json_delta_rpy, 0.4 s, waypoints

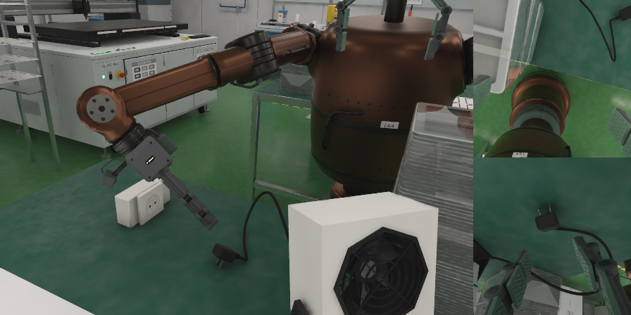R 723 -211 880, -30 58 -76, -65 -70 -28, 57. L 511 38 1180, 0 0 -100, 0 -100 0, 138. Camera 1225 114 1269, -81 -41 -41, -47 88 3

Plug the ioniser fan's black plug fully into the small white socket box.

{"right": {"position": {"x": 4.6, "y": 16.0, "z": -28.1}, "rotation": {"roll": 1.0, "pitch": -0.3, "yaw": 1.5}}, "left": {"position": {"x": -0.4, "y": 0.4, "z": 0.3}, "rotation": {"roll": 0.0, "pitch": 0.1, "yaw": 0.0}}}
